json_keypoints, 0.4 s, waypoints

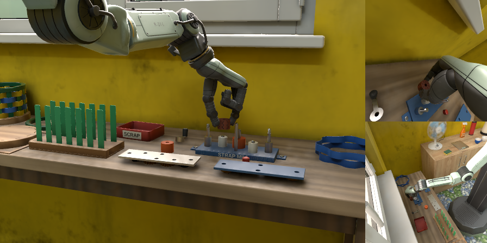R 662 -354 70, -1 0 -100, 39 -92 0, 12, tips 19 35 148, 21 79 150, 8 54 76, -13 52 67. Camera -351 -340 304, 97 9 -23, 9 -100 0
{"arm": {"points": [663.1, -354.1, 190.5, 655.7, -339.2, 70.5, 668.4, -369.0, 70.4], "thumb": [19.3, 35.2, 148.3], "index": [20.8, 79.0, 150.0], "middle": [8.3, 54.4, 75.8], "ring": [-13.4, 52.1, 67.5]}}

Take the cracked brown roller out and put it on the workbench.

{"arm": {"points": [702.6, -339.7, 155.5, 698.6, -330.8, 35.5, 706.4, -349.2, 35.5], "thumb": [21.9, 53.3, 143.6], "index": [22.4, 62.6, 145.8], "middle": [8.3, 54.6, 75.9], "ring": [-13.4, 52.2, 67.5]}}
